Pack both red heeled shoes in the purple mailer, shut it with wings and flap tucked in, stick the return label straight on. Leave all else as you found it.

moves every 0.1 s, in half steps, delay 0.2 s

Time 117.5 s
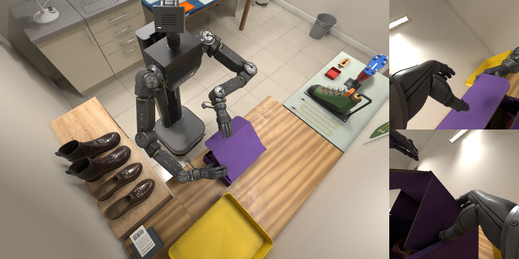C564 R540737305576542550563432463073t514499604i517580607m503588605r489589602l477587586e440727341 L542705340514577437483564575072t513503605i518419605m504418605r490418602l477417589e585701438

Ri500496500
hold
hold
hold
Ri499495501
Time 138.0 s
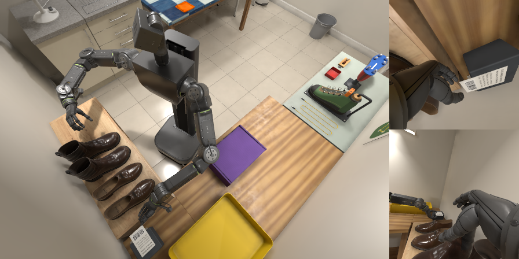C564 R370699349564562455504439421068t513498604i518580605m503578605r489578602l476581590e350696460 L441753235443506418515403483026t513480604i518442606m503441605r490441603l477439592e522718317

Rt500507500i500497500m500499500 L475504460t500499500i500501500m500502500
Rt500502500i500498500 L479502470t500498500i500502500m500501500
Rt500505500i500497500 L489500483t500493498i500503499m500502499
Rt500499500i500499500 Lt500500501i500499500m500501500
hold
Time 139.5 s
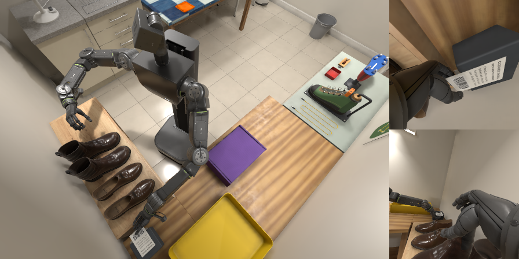C564 R370699350564562455504439421060t513503605i518576605m503576605r489576602l477577591e350696460 L436755227443506418515403483022t513478604i518444605m503444606r490442603l477441592e511715314

Lt500495500i500505500m500506500r500506500l500505500
Lt500495500i500505500r500506500l500505500
Lt500496500i500505500m500506500r500506500l500505500
Lt500496500i500505500m500506500r500506500l500505500
Lt500496500i500505500m500506500r500506500l500505500
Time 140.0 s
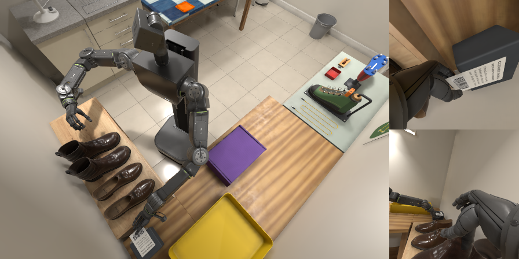C564 R370699350564562455504439421060t513503605i518576605m503576605r489576602l477577591e350696460 L436755227443506418515403483011t513473604i518449605m503450606r490449603l477447592e511715314

Lt500496500i500506500m500506499r500506499l500505500
Lt500496500i500506500r500505499l500505500
R504500500497502499500 Lt500496500l500505500
R517512489488518496500 Lt500495500
R534526478478536494500 Lt500497499i500503499r500505500l501506500
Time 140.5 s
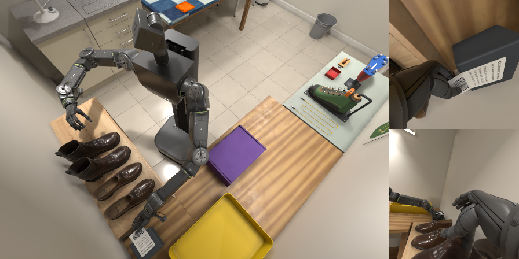C564 R370699350564562454503438421060t513503605i518576605m503576605r489576602l477577591e350696460 L436755227443506418515403483000t513469605i518456606m503457605r490457602l476454592e511715314

R547536473468550489500 Lt500493497i499505498m500502499
R552536475462558487500 L501498502t501489495i499507497m500504498
R555530482460564481500 L498496505
R558524490461568477500 L494492511t501489496m500504498
R567522490469572471500e626658480 L490482517
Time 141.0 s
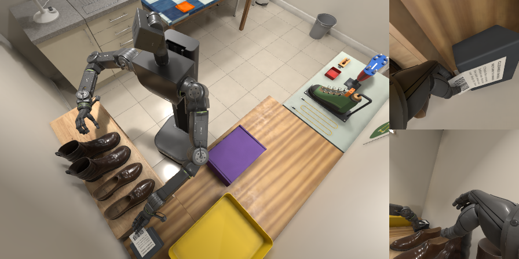C564 R379705343547543423473424441060t513503605i518576605m503576605r489576602l477577591e359712464 L436755226443506418515403483000t513467604i517458605m503457605r490462602l477460592e511715314

R577524482481568469500e623638451 L488466520
R587526454508550477500e560586407 L493432525
R595530425537524490500 L494400533502502499500
R595534410559496507500 L494388554506514500500
R589534411571476521500 L493392574513528501500
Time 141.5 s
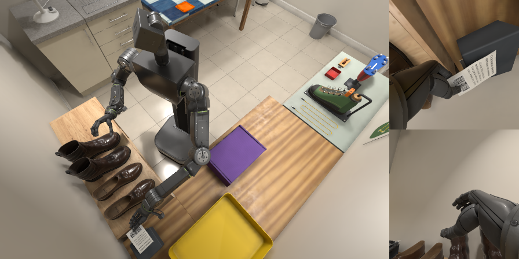C564 R395710335515532406440428466060t513503605i518576605m503576605r489576602l477577591e378738451 L434744231443506418515403482000t513467604i517458605m503458605r490462602l477460592e515714313

R574530421572462534500 L493410595520548503500
R559526433569454539500 L492426609528562506500
R538522444565450539500 L492440620533572506500
R520518453561446538500 L488448626535576506500
R503516464557442535500 L485452631535576506500
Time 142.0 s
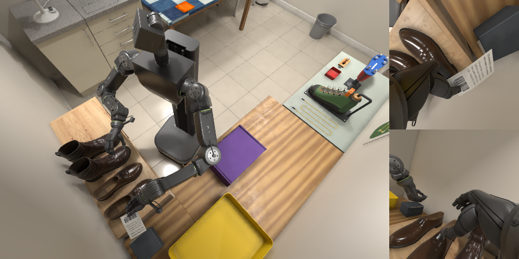C564 R411719318521576439469446422060t513503605i518576605m503576605r489576602l477577591e364726418 L431726251420516443507407463000t513467604i517458605m503458605r490462602l477460592e526707311

R491514471551438531500 L484456631533576506500e496480491
R479510480546436523500 L484456627533574506500e490470487
R473508485540436514500 L487456617533570506500e484458481
R470504490533440506500 L488458600528560506500e477456479
R474502493525448499500 L490464577523550504500e474462483
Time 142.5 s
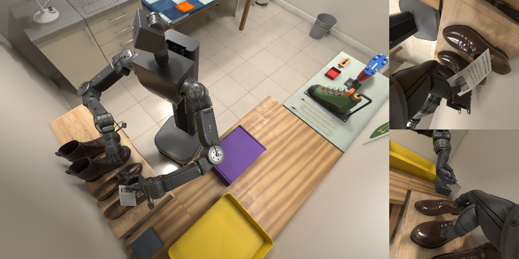C564 R411725313519597483520479404060t513503605i518576605m503576605r489576602l477577591e356704404 L427717280402520497485419443000t513467604i517458605m503458605r490462602l477460592e527701309

R481500497514464497500 L493474548514532503500e478474487
R491498499506482498500 L499486524507518501500e484488493
Le492494497
R499498503 Lt500490496m501504498
hold
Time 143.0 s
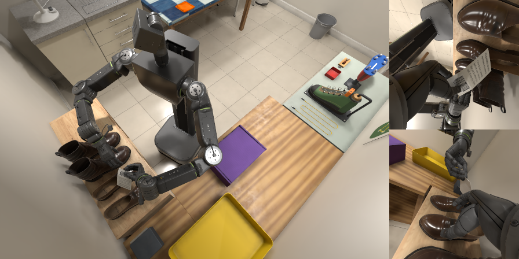C564 R407725313522598499544490411060t513503605i518576605m503576605r489576602l477577591e356699400 L426713291404518522473425440000t513467604i517458605m503458605r490462602l477460592e524696307

hold
hold
hold
R499498503 L499498503
hold
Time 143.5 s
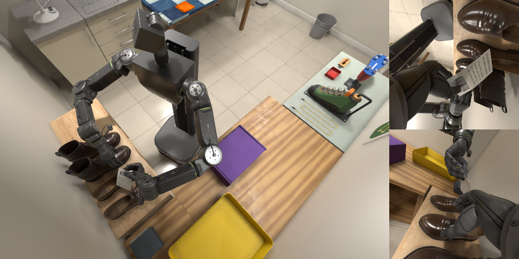C564 R407725313522598499543489411060t513503605i518576605m503576605r489576602l477577591e356699400 L426713291404517522473425440000t513467604i517458605m503458605r490462602l477460592e524696307

hold
hold
B500500501
B500500507
B499500516
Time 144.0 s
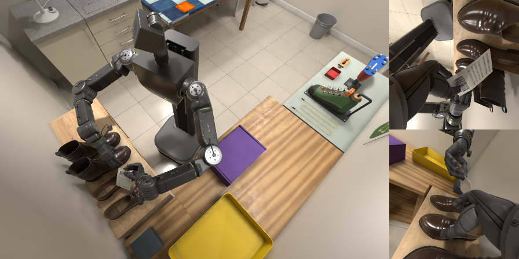C564 R407725313522598499543489411060t513503605i518576605m503576605r489576602l477577591e356699400 L426712291404517522473425440000t513467604i517458605m503458605r490462602l477460592e524696307

B499499526
B499499535
B499499542
B498499549
B498499556
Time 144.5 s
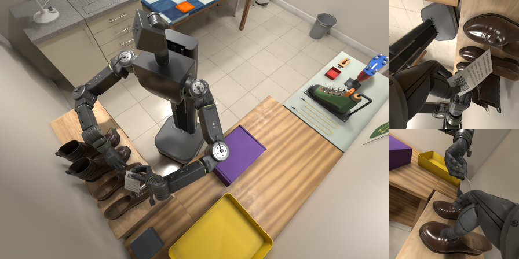C564 R419725307522598501553489416060t513503605i518576605m503576605r489576602l477577591e359699388 L440712287402518512479425438000t513467604i517458605m503458605r490462602l477460592e536696314

B498499563
B498498568
B498498572
B497498576
B497499579
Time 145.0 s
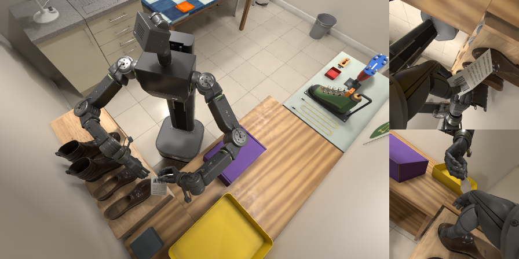C564 R449725298521598506572489431060t513503605i518576605m503576605r489576602l477577591e370699362 L474713284402517488495425434000t513467604i517458605m503458605r490462602l477460592e560696333

B497499581
B498498581
B497498581
B497498580
B497498578
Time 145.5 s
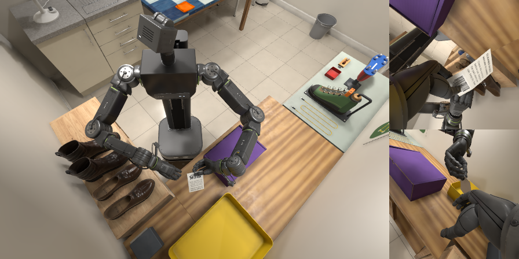C564 R488725298518598512589490456060t513503605i518576605m503576605r489576602l477577591e393699336 L516713292411517459515425436000t513467604i517458605m503458605r490462602l477460592e583696365

Lt500491497 B498498575
B498499571
B498499567
B498499561
B498498554
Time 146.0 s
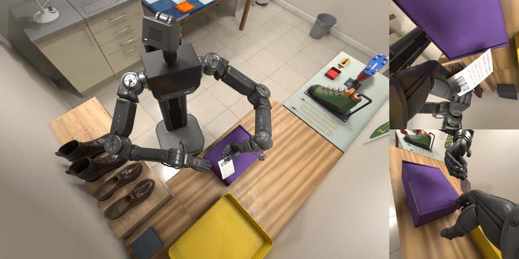C564 R521725308513598517598490482060t513503605i518576605m503576605r489576602l477577591e421699318 L550713311426517435532425443000t513467604i517458605m503458605r490462602l477460592e595696399

B498499547
B499499540
B499499531
B499499523
B499500514
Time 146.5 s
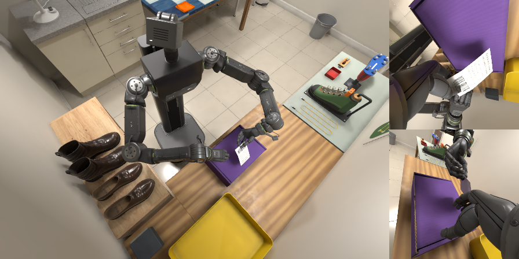C564 R540725319510598519599490499060t513503605i518576605m503576605r489576602l477577591e439699311 L568712326438517424542425449000t513467604i517458605m503458605r490462602l477460592e597696421

hold
hold
hold
hold
hold
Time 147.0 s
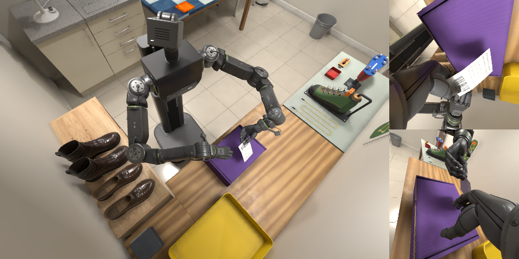C564 R542725321510598519599489502060t513503605i518576605m503576605r489576602l477577591e442699311 L570712329440517422543425450000t513467604i517458605m503458605r490462602l477460592e597696424

hold
R521504483t500505500i500495500m500495500r500495500l500495501 L491524504503504497500e500496494
R543510461 L483548505506510493500e501488491
R559514448i500495500m500495500r500495500l500494500 L477564507507512491500e502482488
R565514446t500504500i500495500m500495500r500495500l500496500 L478566511505510491500e503480492
